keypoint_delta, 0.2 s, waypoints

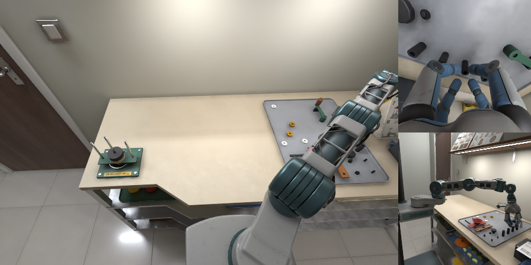R 711 666 580, 19 98 10, 27 -15 95, 28, tips 0 -24 158, 23 0 157, 0 24 158, -23 0 158. Base. Head -3 52. Camera 729, 0 78 62, 100 0 0

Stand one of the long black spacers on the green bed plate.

R500515500500501498502499507t500500500i500500500m500500500r500500500 B500500500 E500500
